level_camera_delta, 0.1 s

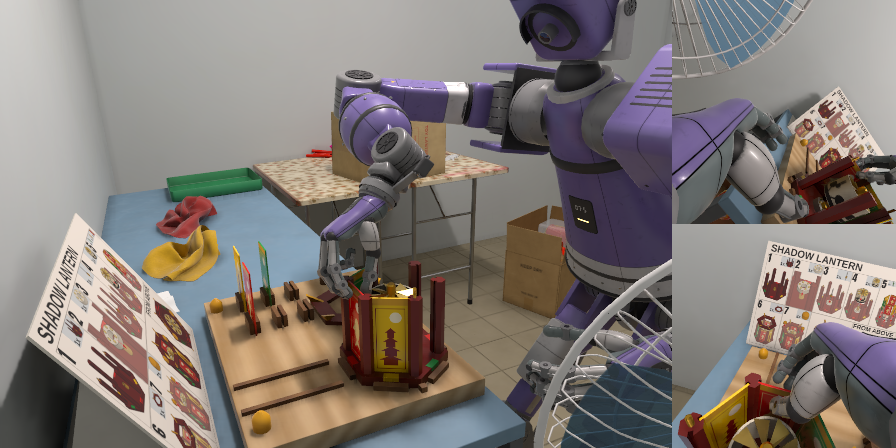R 12 321 649, 7 92 -39, -95 -5 -30, 15, tips 15 32 124, 24 62 125, 6 62 125, -10 40 66. L 252 373 547, -83 7 55, 55 -11 83, 70, tips 15 -4 124, 21 -89 126, 4 -89 125, -12 -90 122. Base. Camera 486, -2 32 95, 100 5 0

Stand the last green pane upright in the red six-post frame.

R495475505500500500501i500500500m500501500r500500500 L500500500500500500499t500500500i500501500m500500500r500500500 B500500500
